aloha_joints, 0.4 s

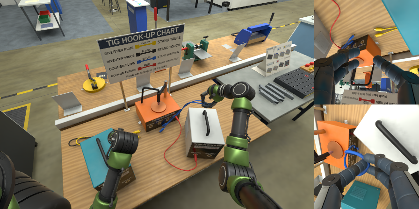R joints 5 31 91 47 -82 134, 704 -158 376, 21 27 -94, -58 -73 -34, 0, tips 0 -6 145, 12 4 146, -12 3 146. L joints -13 -12 140 -42 -101 -85, 449 215 326, 52 -8 -85, 5 100 -7, 23, tips 0 20 145, 12 -20 147, -12 -20 146. Torso joints 834. Base. Camera 111 13 978, 66 11 -74, 17 -99 0
[-0.231, -0.210, 2.441, -0.738, -1.769, -1.488, 0.18, 0.000, 0.020, 0.145, 0.012, -0.020, 0.147, -0.012, -0.020, 0.146, 0.092, 0.538, 1.591, 0.823, -1.432, 2.344, 0.00, 0.000, -0.006, 0.145, 0.012, 0.004, 0.146, -0.012, 0.003, 0.146, 0.834, 0.000, 0.000, 0.000]

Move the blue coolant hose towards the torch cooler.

[-0.229, -0.209, 2.440, -0.736, -1.768, -1.489, 0.19, 0.000, 0.020, 0.145, 0.012, -0.020, 0.147, -0.012, -0.020, 0.146, 0.035, 0.615, 1.457, 0.818, -1.379, 2.313, 0.00, 0.000, 0.027, 0.121, 0.012, -0.022, 0.130, -0.012, -0.023, 0.129, 0.834, -0.019, -0.001, -0.032]
